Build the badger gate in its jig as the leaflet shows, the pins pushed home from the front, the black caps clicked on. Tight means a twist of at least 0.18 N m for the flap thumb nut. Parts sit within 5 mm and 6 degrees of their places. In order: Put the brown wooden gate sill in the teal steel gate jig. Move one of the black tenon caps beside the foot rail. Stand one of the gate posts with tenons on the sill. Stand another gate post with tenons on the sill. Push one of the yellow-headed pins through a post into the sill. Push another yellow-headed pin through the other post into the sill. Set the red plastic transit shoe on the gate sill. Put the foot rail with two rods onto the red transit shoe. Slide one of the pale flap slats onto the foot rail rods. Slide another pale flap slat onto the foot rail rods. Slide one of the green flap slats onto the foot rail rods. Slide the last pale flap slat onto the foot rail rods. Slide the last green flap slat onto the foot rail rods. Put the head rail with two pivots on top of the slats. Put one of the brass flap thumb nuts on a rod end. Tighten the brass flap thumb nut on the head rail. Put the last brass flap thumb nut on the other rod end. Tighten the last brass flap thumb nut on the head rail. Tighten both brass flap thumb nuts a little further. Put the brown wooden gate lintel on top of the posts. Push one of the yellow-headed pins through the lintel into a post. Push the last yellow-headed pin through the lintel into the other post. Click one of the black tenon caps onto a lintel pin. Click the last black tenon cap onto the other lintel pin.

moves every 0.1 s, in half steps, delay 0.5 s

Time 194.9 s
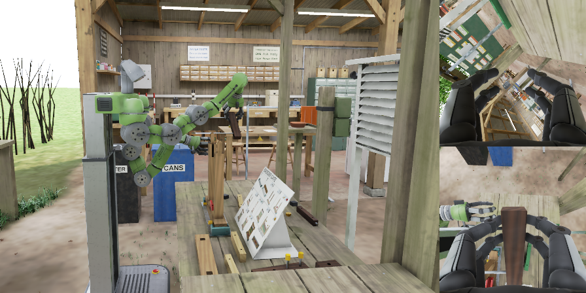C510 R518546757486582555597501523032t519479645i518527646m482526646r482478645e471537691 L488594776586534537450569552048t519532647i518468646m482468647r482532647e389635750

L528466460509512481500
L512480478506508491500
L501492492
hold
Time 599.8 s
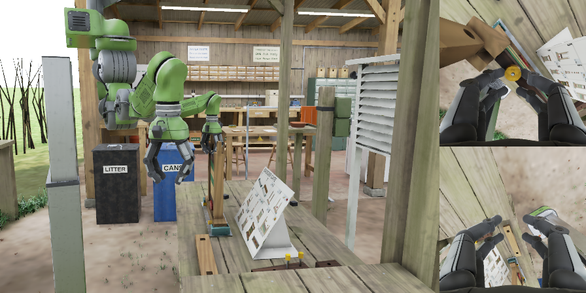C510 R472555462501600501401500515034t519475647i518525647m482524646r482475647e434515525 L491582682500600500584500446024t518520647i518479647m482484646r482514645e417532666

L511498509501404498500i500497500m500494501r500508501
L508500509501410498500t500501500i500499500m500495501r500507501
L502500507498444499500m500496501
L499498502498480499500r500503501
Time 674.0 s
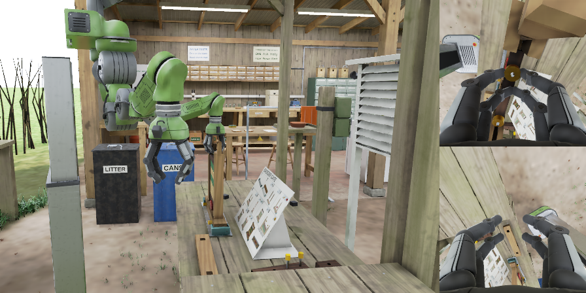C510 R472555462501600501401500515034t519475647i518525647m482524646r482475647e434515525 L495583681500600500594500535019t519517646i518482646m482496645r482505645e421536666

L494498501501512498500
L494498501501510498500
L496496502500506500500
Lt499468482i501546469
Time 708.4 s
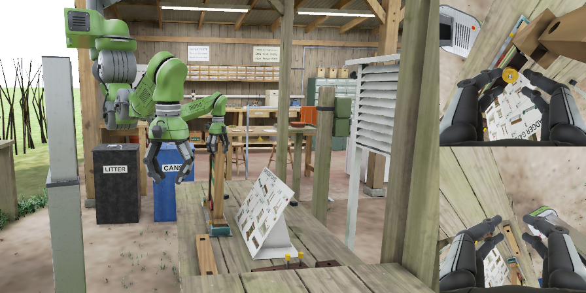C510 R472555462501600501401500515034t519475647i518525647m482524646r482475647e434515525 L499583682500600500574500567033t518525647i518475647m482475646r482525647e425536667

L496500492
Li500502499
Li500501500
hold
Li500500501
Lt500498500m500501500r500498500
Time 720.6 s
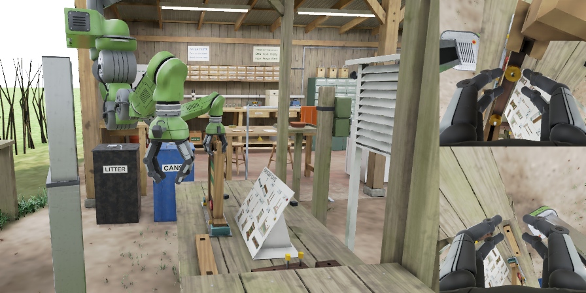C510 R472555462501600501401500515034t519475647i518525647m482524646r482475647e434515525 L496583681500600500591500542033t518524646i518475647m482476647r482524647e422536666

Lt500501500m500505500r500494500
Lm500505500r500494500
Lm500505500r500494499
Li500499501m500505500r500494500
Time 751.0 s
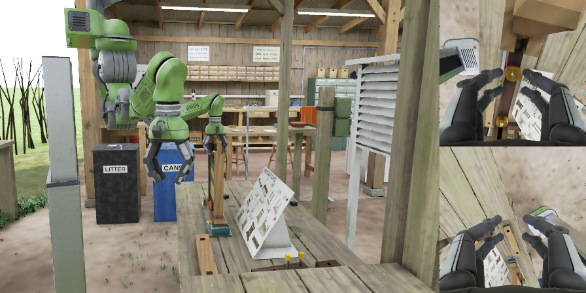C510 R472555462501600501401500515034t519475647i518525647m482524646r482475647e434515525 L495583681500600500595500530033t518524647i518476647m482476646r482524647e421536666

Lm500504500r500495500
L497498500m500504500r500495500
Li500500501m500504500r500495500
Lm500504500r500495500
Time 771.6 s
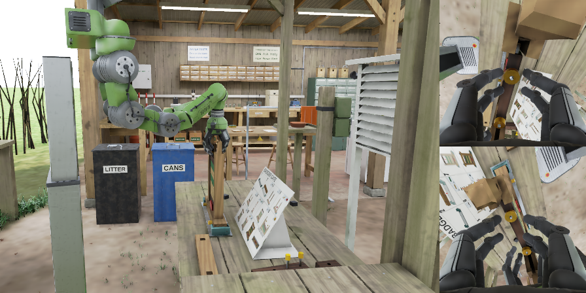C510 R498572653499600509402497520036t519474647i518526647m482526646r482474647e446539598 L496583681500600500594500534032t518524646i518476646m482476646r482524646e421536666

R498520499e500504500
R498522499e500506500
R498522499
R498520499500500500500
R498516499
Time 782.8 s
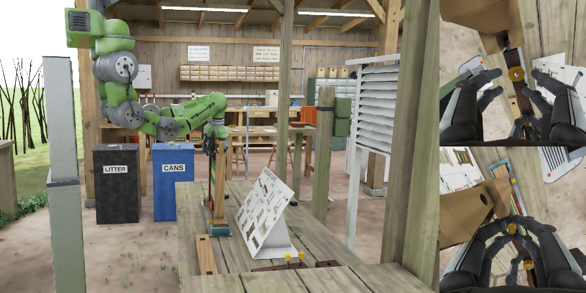C510 R499582652499600509402497521000t517493648i518508647m482508647r482494646e445543597 L494583680500600500599500486049t517539648i518474646m482475647r482525646e419535666

hold
hold
L497498500
hold
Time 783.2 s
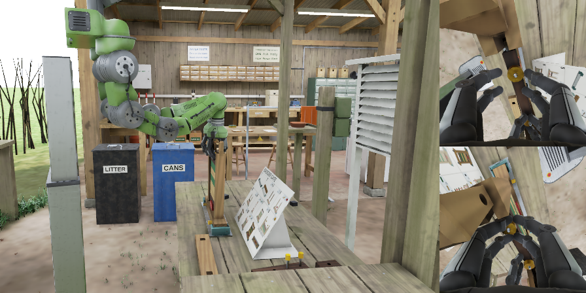C510 R498582653499600509402497521000t518493648i518508647m482509647r482494646e445543597 L493583681500600499599500486036t518526647i518474646m482475647r482525647e418535666

hold
L500498500501492498500
L503498500501482498500
L506500499502474501500
L507500498502470501500
L507498498500468500500
L506498499500466500500
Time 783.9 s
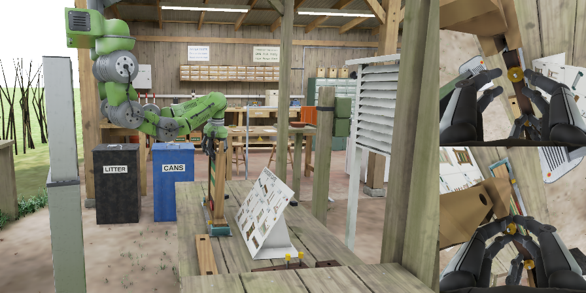C510 R498582653499600509402497521000t518493648i518508647m482509647r482494646e445543597 L493583681500600499599500486036t518526647i518474646m482475647r482525647e419535666

L504498501500466500500
L503498500500466500500
L502498501500466500500
L502498501500468500500
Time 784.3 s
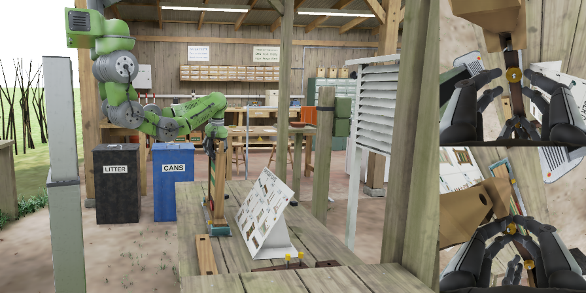C510 R498582653499600509402497521000t518493648i518508647m482509647r482494646e445543597 L495583681500600501600500504036t518526647i518474646m482475647r482525647e420535666

L502498501501472498500
L502500501501480498500
L500500500500490500500
L498498499500496500500
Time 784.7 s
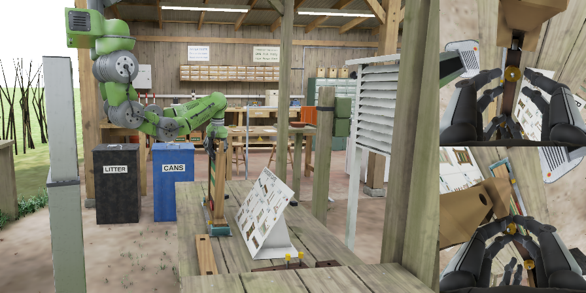C510 R498582653499600509402497521000t518493648i518508647m482509647r482494646e445543597 L496583681500600501595500530036t518526647i518474646m482475647r482525647e422535666

hold
hold
Lt500496499i500502500m500503500r500497500
Lt500494499i500508500m500505500r500495500
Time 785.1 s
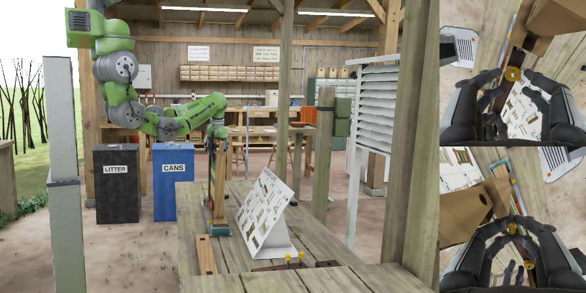C510 R498582653499600509402497521000t518493648i518508647m482509647r482494646e445543597 L497583681500600501587500549036t518526647i518474646m482475647r482525647e423536666

Lt500494500i500510500
Lt500496500i500504500m500505500r500495500
Lt500496500i500499500m500505500r500495500
Lt500501500m500505500r500495500
Lt500483492i500527488m500524489r500476489
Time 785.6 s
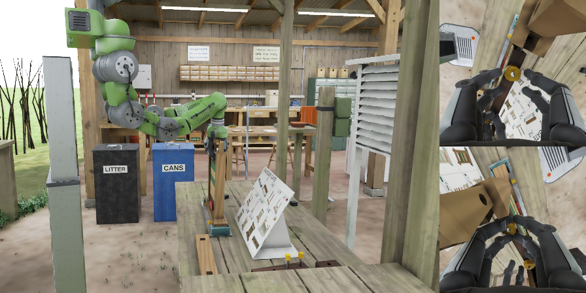C510 R498582653499600509402497521000t518493648i518508647m482509647r482494646e445543597 L497583681500600501586500550035t518525647i518474646m482475646r482525647e423536666

Lt500466480i500548469m500543470r500457470
Lt500456469i500556451m500548455r500452455
Lt501458471i500555454m500540464r500460464
Lm500539466r500461466
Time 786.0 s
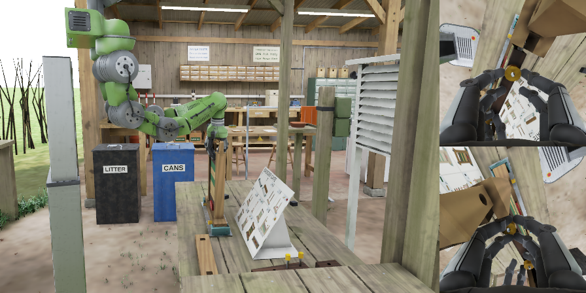C510 R498582653499600509402497521000t518493648i518508647m482509647r482494646e445543597 L497583681500600501586500550025t518520647i518479647m482481647r482519647e423536666

hold
Lt500459472
hold
hold
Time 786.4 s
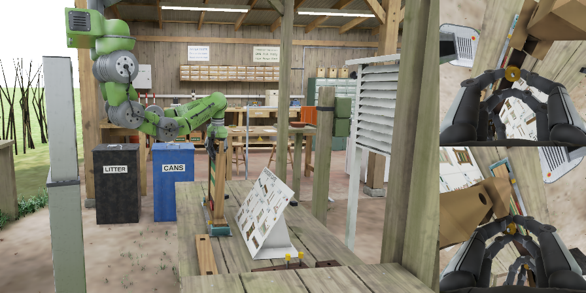C510 R498582653499600509402497521000t518493648i518508647m482509647r482494646e445543597 L497583681500600501586500550019t518517645i518482645m482496640r482505640e423536666

hold
L497496500500500500500
L497496500500504500500
L497496498500508500500
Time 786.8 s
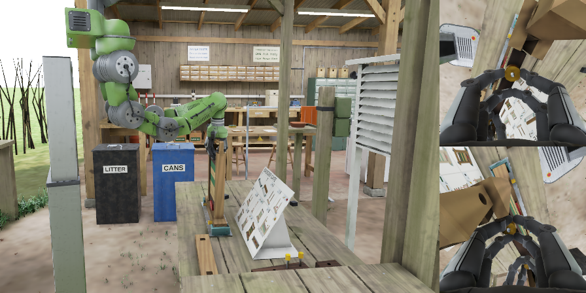C510 R498582653499600509402497520000t518493648i518508647m482509647r482494646e445543597 L497583681500600501586500550019t519517645i518482645m482496640r482505640e423536666

L497496498500510500500
L497496498501512498500
hold
hold
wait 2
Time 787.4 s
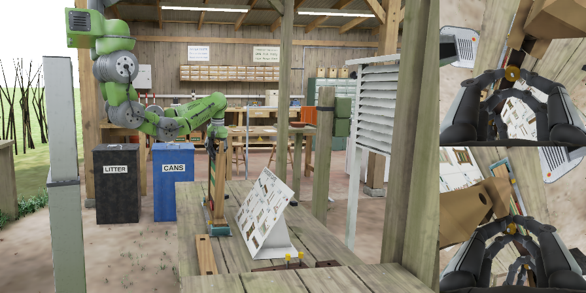C510 R498582653499600509402497521000t518493648i518508647m482509647r482494646e445543597 L497583681500600500588500547019t519517645i518482645m482496640r482505640e423536666

hold
L497494498
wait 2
L497494498500506500500
L497494498500510500500
L496496499500512500500
L496496499502512501500
hold
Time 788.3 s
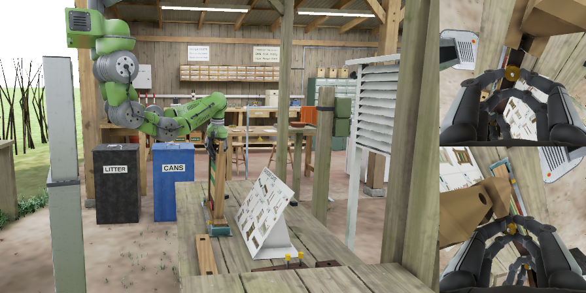C510 R498582653499600509402497521000t518493648i518508647m482509647r482494646e445543597 L497583681500600500590500543019t519517645i518482645m482496640r482505640e422536666

L497494498501502498500t498460473i501555454m500539467r500461467
Li501555454
Li501554455
L497496498500502500500t500460473i502554455
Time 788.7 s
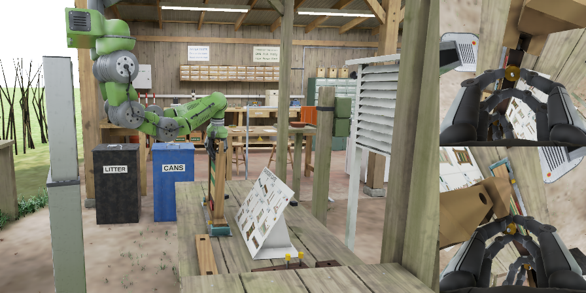C510 R498582653499600509402497521000t518493648i518508647m482509647r482494646e445543597 L497583681500600500593500537018t520517645i518482645m482496640r482505640e422536666

L498496496500506500500i502554455m500538467
L497494498502510501500t500460474i502554456m500538468r500462468
L497496498502512501500i502554456
L497496498501510498500t500461474i502553456
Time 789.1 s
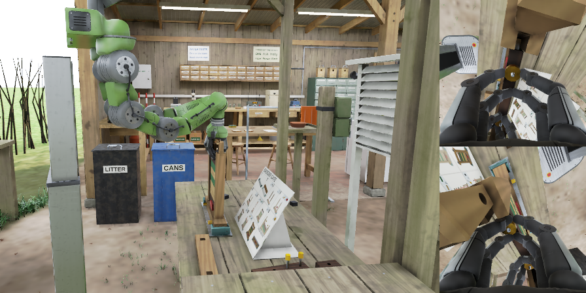C510 R498582653499600509402497521000t518493648i518508647m482509647r482494646e445543597 L496583681500600500594500535019t518517645i518482645m482496640r482505640e422536666

L497494498501506498500i502553457m500537469r500462469
L497496498500504500500i502553457
L497496498t499461475i502553457
Li502553457
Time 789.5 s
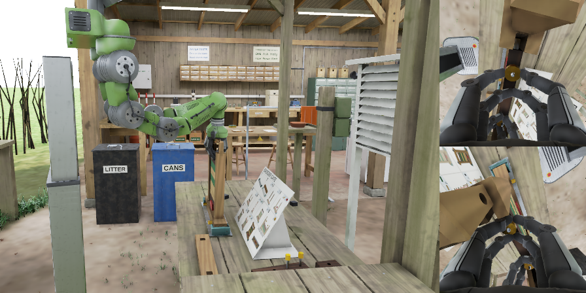C510 R498582653499600509402497521000t518493648i518508647m482509647r482494646e445543597 L496583681500600500595500531019t518517645i518482645m482496640r482505640e422536666

Li502553458r500463469
L497496498500506500500i502553458m500537470
L495496496500512500500t500462475i502553458
L495496496501514498500i502553458
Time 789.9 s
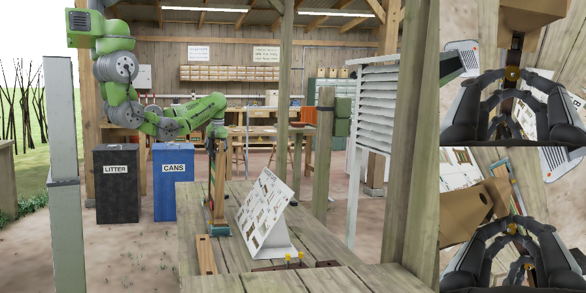C510 R498582653499600509402497521000t518493648i518508647m482509647r482494646e445543597 L496583680500600500596500526019t519517645i518482645m482496640r482505640e421536666

L495496496503514500500t500462476i502552459r500463470
Li502552459
Li502553459
Li502552459
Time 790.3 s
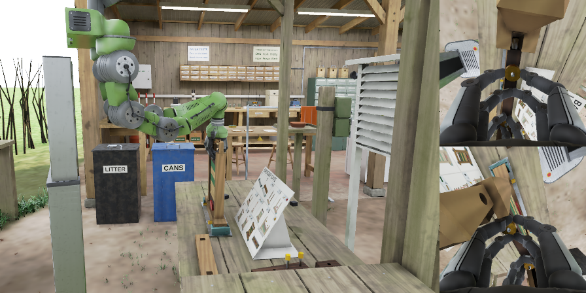C510 R498582653499600509402497521000t518493648i518508647m482509647r482494646e445543597 L496583680500600500597500525019t518517645i518482645m482496640r482505640e421535666

Li502552459m500536470
L497496498500502500500i502552459
L496496499500506500500i502552459
L496496499500512500500i502552459
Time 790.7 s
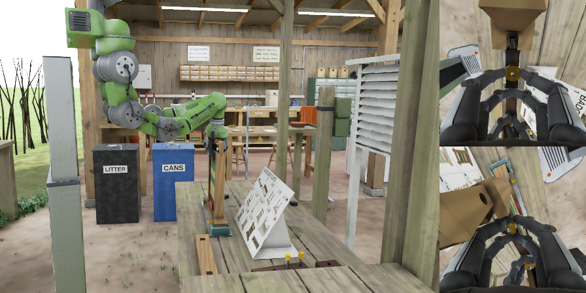C510 R498582653499600509402497521000t518493648i518508647m482509647r482494646e445543597 L496583680500600501599500516019t518517645i518482645m482496640r482505641e421535665

L497496498500514500500i502552459
L495496496500514500500i502552459
Li502552459
Li502552459
Li502552458
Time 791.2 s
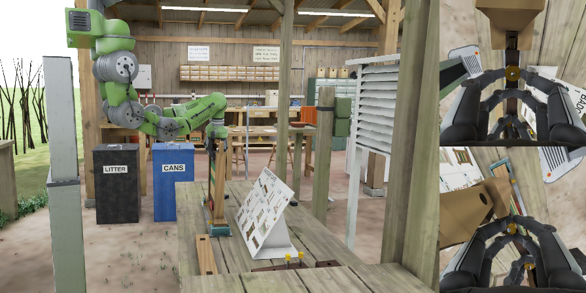C510 R498582653499600509402497521000t518493648i518508647m482509647r482494646e445543597 L495583680500600500599500515019t518517645i518482645m482496640r482505640e421535666

Li502552458
L498496499501502498500i502552458
L496496499501508498500i502552458
L496496499500512500500i502552458
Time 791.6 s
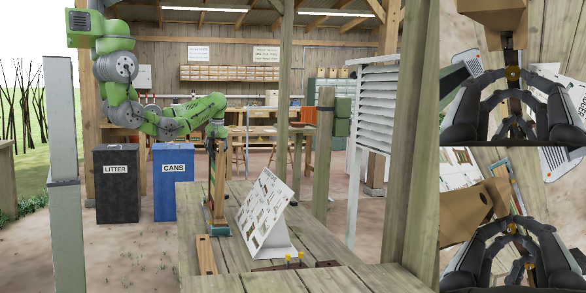C510 R498582653499600509402497521000t518493648i518508647m482509647r482494646e445543597 L495583680500600500600500506018t519517645i518482645m482496640r482505640e420535666

L496496499500514500500i502552458
L496496499500514500500i502552458
Li502552458
L497496498503504500500i502552458
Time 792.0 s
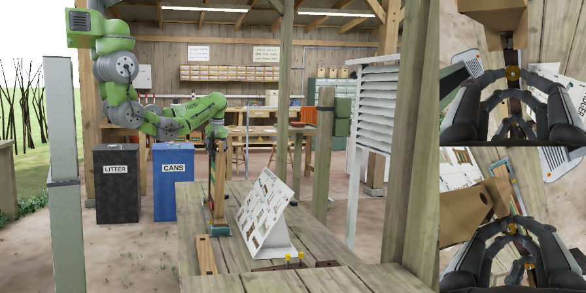C510 R498582653499600509402497521000t518493648i518508647m482509647r482494646e445543597 L495583680500600500600500505018t519517645i518482645m482496640r482505640e420535666

Li502552458
L497494498500502500500i502552458
Li502552458
Li502552458
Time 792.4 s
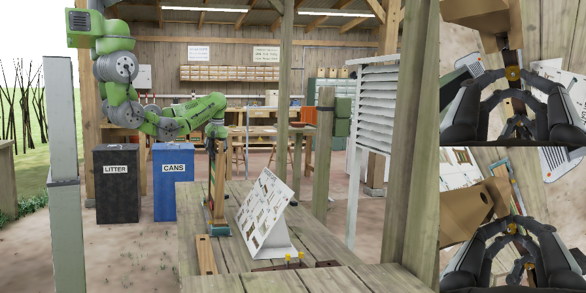C510 R498582653499600509402497521000t518493648i518508647m482509647r482494646e445543597 L495583680500600500600500496018t519517645i518482645m482496640r482505640e420535666

Li502552458
Li503552458
L496496499501508498500i503552458
L496496499501514498500i503552458
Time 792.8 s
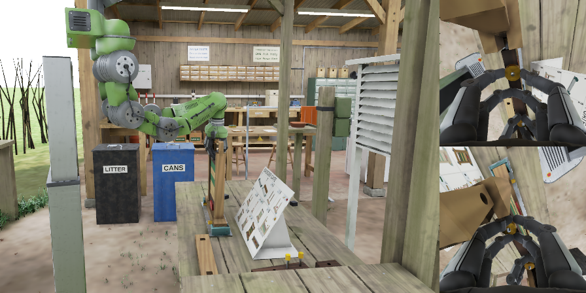C510 R498582653499600509402497521000t518493648i518508647m482509647r482494646e445543597 L495583680500600500600500495018t519517645i518482645m482496640r482505640e420535665

L496496499500516500500i503552458
L496496499500516500500i503552458
Li503552458
L497496498i503552458
Li503552458
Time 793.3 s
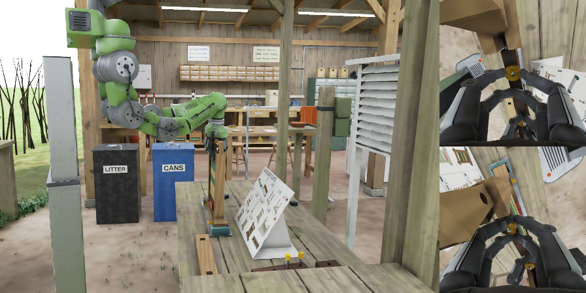C510 R498582653499600509402497521000t518493648i518508647m482509647r482494646e445543597 L494583680500600500600500492018t519517645i518482645m482496640r482505640e419535665

Li503552458
L497496498502504501500i503552458
L497496498502508501500i503552458
L496496499501514498500i503552458
